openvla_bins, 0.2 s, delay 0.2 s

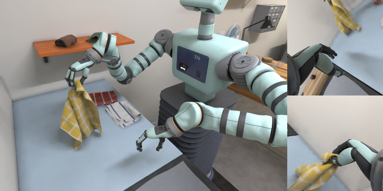R -252 -35 644, -28 91 31, -69 3 -73, 0, tips 14 36 102, 18 48 104, 3 47 104. L 21 185 610, -21 83 51, 97 13 18, 50, tips 12 -8 104, 18 -71 106, 3 -71 105. Base. Camera 1414, 3 -84 -53

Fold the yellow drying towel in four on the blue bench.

135 112 115 128 132 131 0 128 128 128 128 128 128 128 128 128 128 128 128 128 128 128 159 128 128 128 128 128 128 128 128 128 128 128 128
